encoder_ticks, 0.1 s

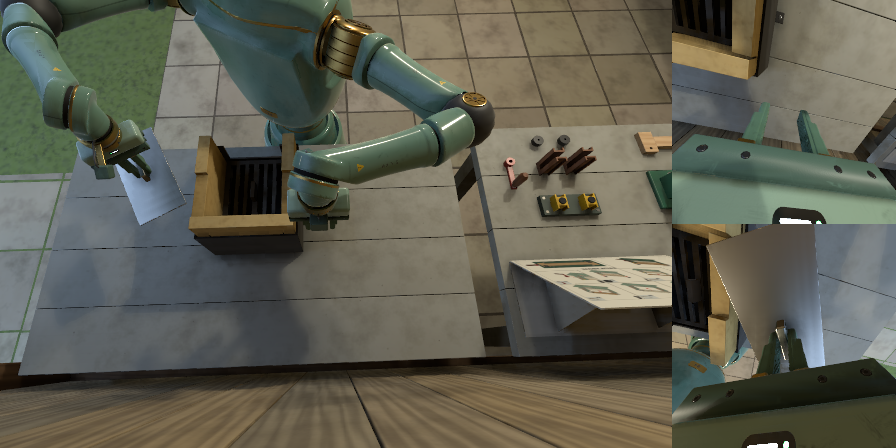R joints 118 20 -93 87 -113 113 -28, 535 -65 984, 0 1 -100, 85 -52 -1, 12. L joints 138 70 -111 113 143 -116 -69, 457 355 988, 1 -1 -100, -51 86 -1, 40. Torso joints 219. Base. Camera 657 497 1645, -31 -16 -94, -47 88 0
3391,2276,995,3043,758,3336,1728,12,3613,2841,780,3331,3679,724,1261,40,219,0,0,2048

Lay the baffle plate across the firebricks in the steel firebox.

3412,2195,999,3017,786,3335,1619,0,3604,2885,789,3259,3675,671,1183,40,219,0,0,2048
